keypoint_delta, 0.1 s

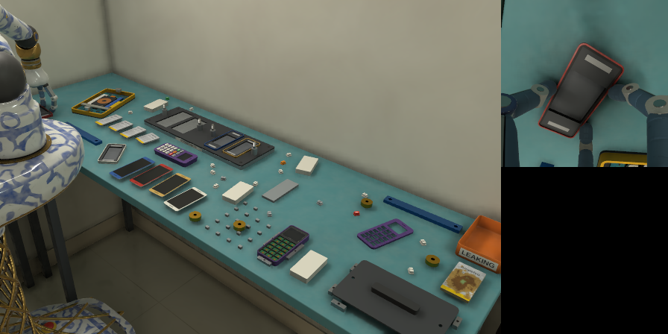R -715 701 1553, 0 100 0, 72 0 70, 66, tips 0 -45 146, 32 22 146, -33 22 146. Base. Camera 1516, 1 51 86, 100 -2 0

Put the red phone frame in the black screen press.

R500486500510501510489501490t500506500i499496500m501497500 B500500500
